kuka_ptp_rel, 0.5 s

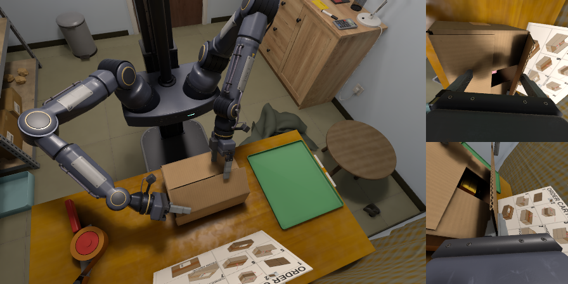R joints 41 67 50 84 11 33 29, 613 -88 135, 35 87 -35, 69 1 72, 3. L joints -14 30 4 114 -62 17 157, 510 68 167, 50 -22 -84, 86 3 51, 109. Torso joints 477. Base. Camera 822 -126 918, -47 23 -85, 34 94 7

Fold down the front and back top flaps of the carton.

R: PTP_REL {A1 0.04, A2 -0.04, A3 0.03, A4 0.09, A5 0.01, A6 -0.04, A7 -0.02}
R: GRIP(19.9)
L: PTP_REL {A1 -0.05, A2 -0.07, A3 -0.03, A4 0.08, A5 -0.06, A6 -0.01, A7 0.09}
L: GRIP(109.8)
